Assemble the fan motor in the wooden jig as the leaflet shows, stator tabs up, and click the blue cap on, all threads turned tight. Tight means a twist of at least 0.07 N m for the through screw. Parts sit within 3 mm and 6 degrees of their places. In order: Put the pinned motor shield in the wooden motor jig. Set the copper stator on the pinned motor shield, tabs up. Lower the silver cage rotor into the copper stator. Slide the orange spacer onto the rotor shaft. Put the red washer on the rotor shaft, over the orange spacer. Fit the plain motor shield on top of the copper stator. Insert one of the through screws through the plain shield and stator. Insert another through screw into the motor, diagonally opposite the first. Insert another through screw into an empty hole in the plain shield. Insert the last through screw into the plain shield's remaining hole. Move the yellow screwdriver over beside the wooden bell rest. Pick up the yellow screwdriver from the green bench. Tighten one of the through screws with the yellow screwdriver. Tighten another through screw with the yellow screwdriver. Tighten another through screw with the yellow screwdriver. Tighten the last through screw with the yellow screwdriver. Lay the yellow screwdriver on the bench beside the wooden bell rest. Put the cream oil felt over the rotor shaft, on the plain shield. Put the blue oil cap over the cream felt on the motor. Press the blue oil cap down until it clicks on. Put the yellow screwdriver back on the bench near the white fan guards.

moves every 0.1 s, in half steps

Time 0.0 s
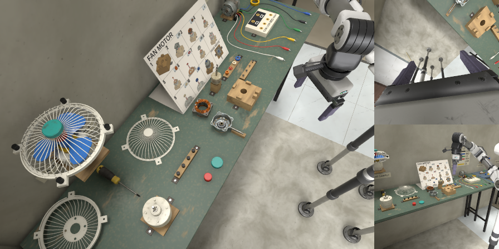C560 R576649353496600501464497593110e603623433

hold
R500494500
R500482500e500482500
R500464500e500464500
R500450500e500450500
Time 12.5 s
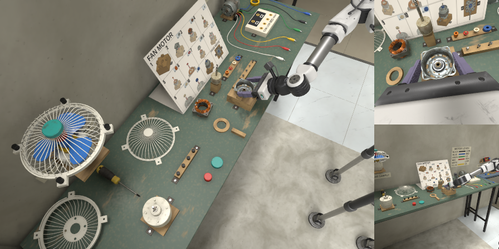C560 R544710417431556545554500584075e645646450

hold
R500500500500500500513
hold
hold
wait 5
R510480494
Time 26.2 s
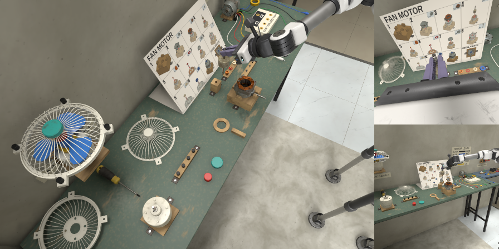C560 R523667426429555545554500584007e642623445

R594474459
R597510458
R587534464
R556560474e515520511
R526574487e497532510
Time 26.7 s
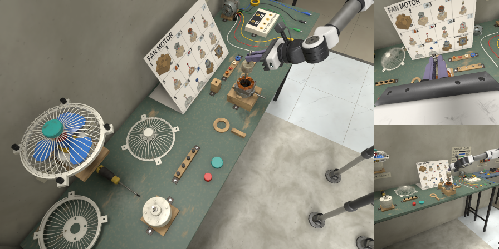C560 R543670417429554545554500584007e653622448

R505574496e485536506
R501562498e486532504
R501534498e492520502
R501512498
hold
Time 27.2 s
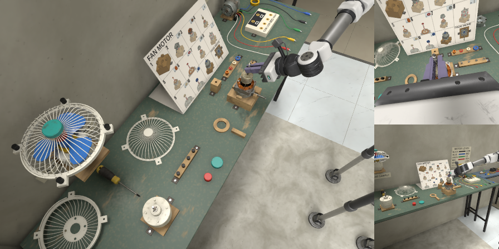C560 R544682417429554545554500584007e650628449

hold
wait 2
R500500500
R500504500
R500508500
R500510500
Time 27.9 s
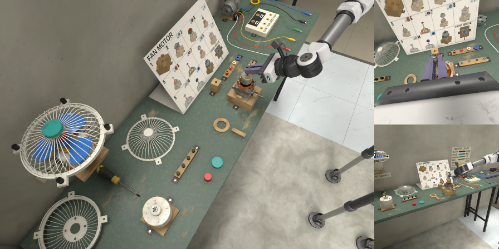C560 R544684417429554545554500584007e650629449

R500510500
R500508500
hold
hold
hold
R501512498
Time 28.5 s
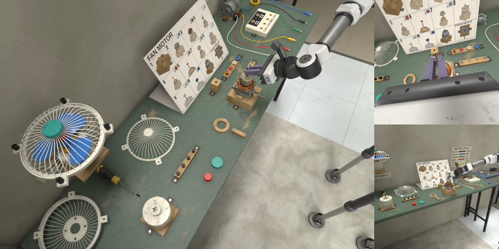C560 R544685417429554545554500584007e650630450

R501524498
R500534500
R500534500
R500530500e495516502
R501524498e492508498
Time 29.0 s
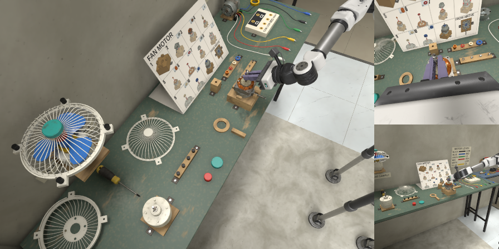C560 R544693417429554545554500584007e648635450

R501520498
R501518498
hold
hold
hold
R500500500500500500500
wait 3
R500498500
hold
hold
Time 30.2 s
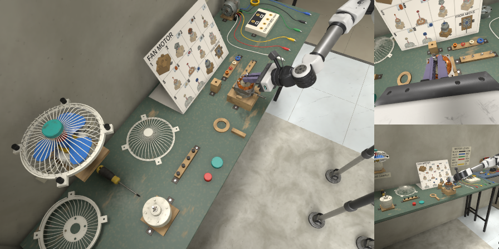C560 R544696417429554546554499584007e647637450

hold
R500498500500500500519
R500500500
hold
hold
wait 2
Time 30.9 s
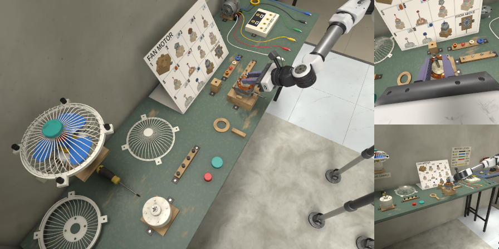C560 R544696417429554546554499584026e647637450

R518488489
R534470480
R531434481e522454498
R515406494498500499504
R496396516498494495500
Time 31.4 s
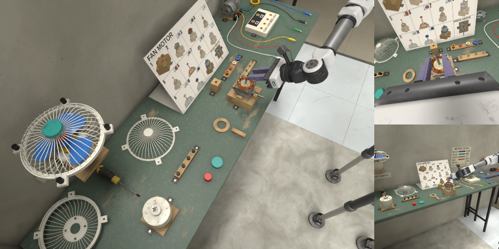C560 R549684414429554545554500584026e651629450

R481410538497488489500
R467442562495480484500
R457476579491474479500
R456496590490470476500
R455504592489468478500
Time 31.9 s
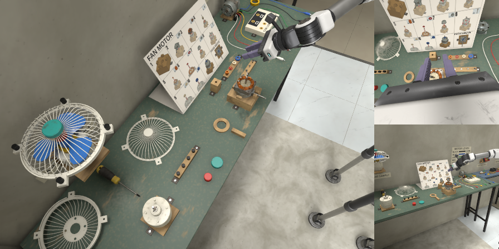C560 R541672429432567530538498592030e662621450

R456516590491468479500
R459534585491470479500
R467564566494476483500
R478592543495484488500
R490610522499492493500
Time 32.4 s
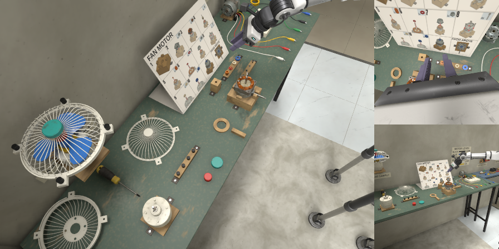C560 R532683448439578510517501599030e658630451

R497616505
R500616500
R502612497
R501594498
R501570498499500502500
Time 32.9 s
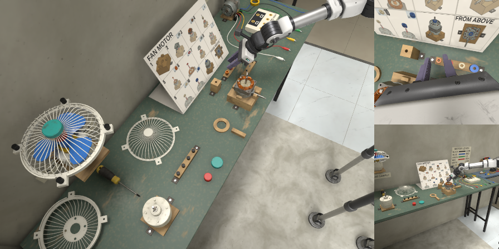C560 R531711448440579509515500599030e655644453

R500538500
R502514501500500500500
hold
hold
hold
R492510502
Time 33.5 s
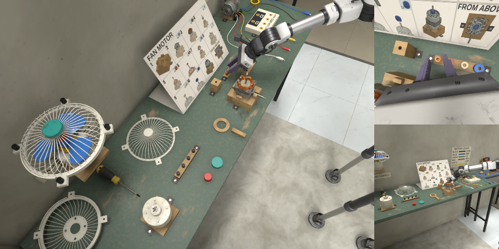C560 R532716448440579509515500599030e654647453

R484520505
R485530503
R493528501
R497518501
R500506500501500503500
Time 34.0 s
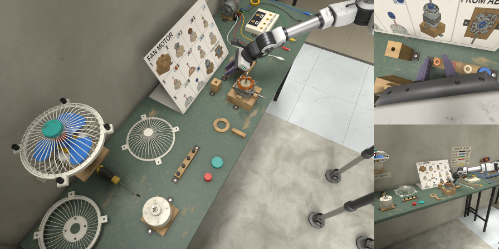C560 R529721449440579509515500599030e651651452

R500500500
R500500500500500500496
hold
hold
R500500500500500500496
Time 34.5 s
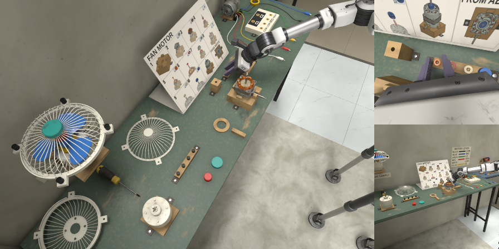C560 R529721449439579509515500599026e651651452

hold
R500500500500500500496
hold
R502500501500500500496
Re500490500
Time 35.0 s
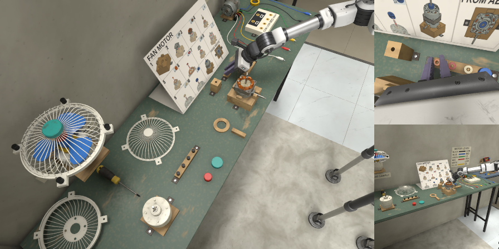C560 R529721449439579509515500599015e652651452

R500500500500500500496
hold
hold
hold
hold
R500474500
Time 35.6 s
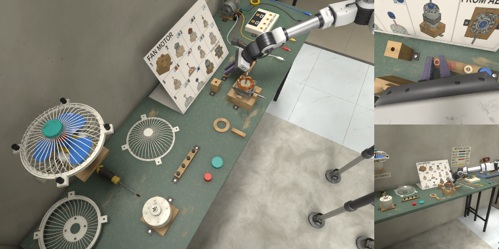C560 R529721449439579509515500599015e651650452

R500444500
R502410501
R500394500
R502384497500502500500
R505388487500504500500
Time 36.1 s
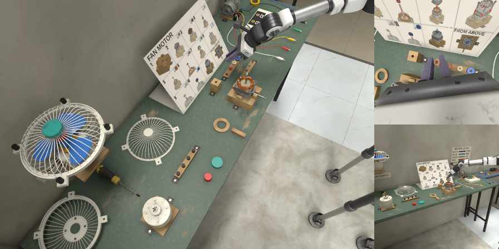C560 R529697448439579510516500599015e654638452

R515400465500512500500
R527420440500522500500
R538446416500532500500
R542470405500536500500
R545486399500538500500e477468484
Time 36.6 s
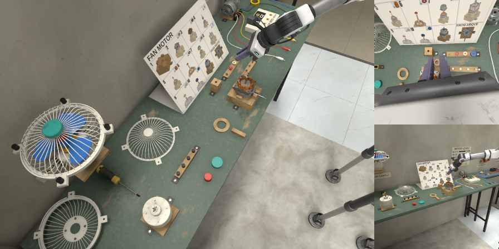C560 R538682431443578524538500593015e655622449

R542492405500536500500e466492488
R532502426498528499500e466502490
R522512453498518499500e473502491
R510512478e484502496
R504506493
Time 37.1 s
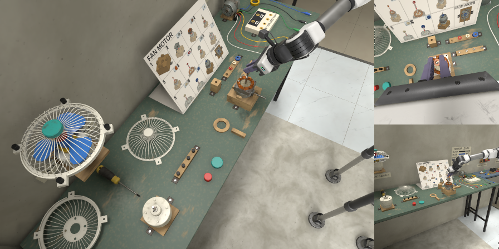C560 R544683417448579533554500584015e649621447

hold
hold
hold
R501504498
R501508498
R499510497
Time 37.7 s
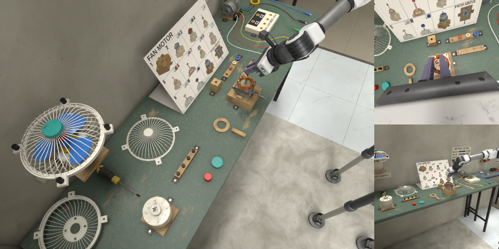C560 R544684417448579533553500584015e649621447

R499510497
R500508500
hold
R500500500
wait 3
R500514500
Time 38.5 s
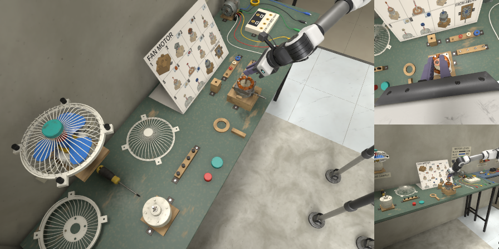C560 R544685416448579533553500585015e648622447

R500530500
R500542500
R500544500
R500544500
R500544500
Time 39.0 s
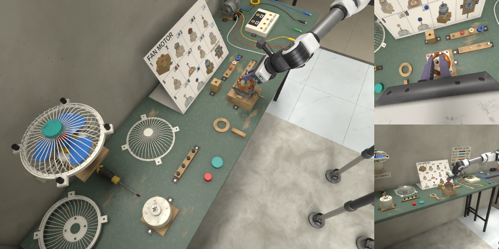C560 R544694416448579533553500585015e647627448

R500536500
R500526500
R500512500
hold
hold
R500502500500502500510
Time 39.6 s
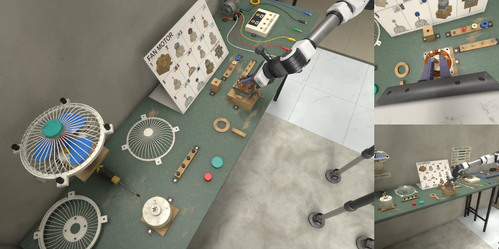C560 R544700417448579533553500584015e646631448

R500502500500502500509
hold
R500500500
hold
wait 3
R507478495
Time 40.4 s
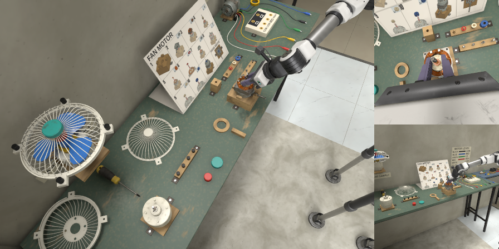C560 R544700417448579533554500584024e645631448

R514450492e517464498
R517420491e524446495
R513408501500500500508
R497428537
R484462578
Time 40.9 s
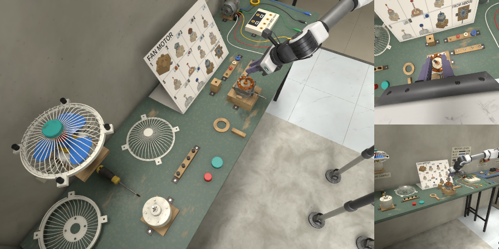C560 R546682420448579533554500584024e651621448

R473490604
R470498610
R469502609
R470508607
R474532598
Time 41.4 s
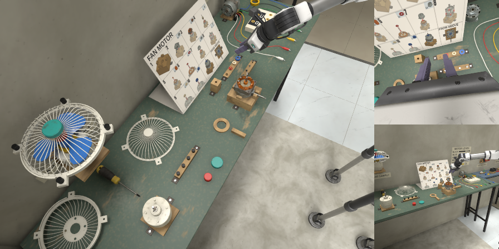C560 R539683446448579533554500584032e656625450

R479558582
R487586552
R492602526
R497612505e488556505
R500608500
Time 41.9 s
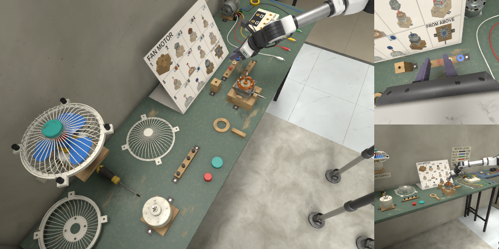C560 R536706456448579533554500584032e654638452

R501590498
R501568498
R499538497
hold
hold
hold
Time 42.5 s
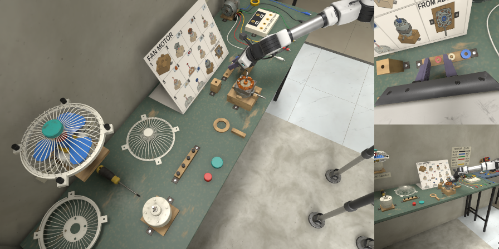C560 R536718456448579533554500584032e652647452

hold
R494512506
R490524510
R491532508
R495528504
R497516501
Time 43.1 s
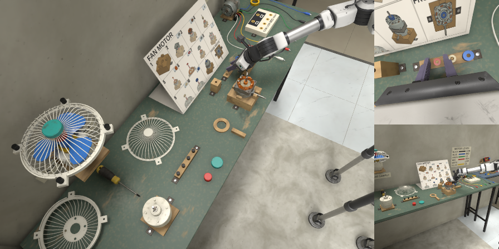C560 R535723457448579533554500584032e651650452

hold
R500500500
R500500500500500500495
hold
R500500500
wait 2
